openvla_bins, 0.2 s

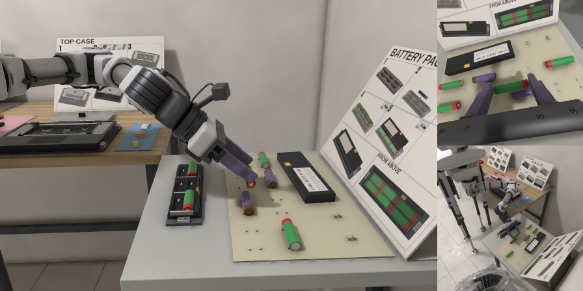R 53 40 648, 77 59 25, 3 36 -93, 64. Camera 340, -2 -93 -35

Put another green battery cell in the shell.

96 125 142 128 121 146 137
